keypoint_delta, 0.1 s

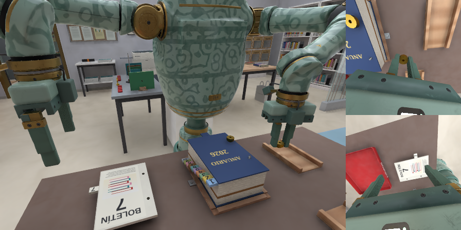R -221 173 290, 0 100 1, -28 -1 96, 110. L 303 281 429, 0 100 -1, 100 0 -4, 22. Base. Camera 403, -1 40 92, 100 3 0

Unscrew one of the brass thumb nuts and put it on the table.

R500500500 L512513504490501489515501514 B500500500
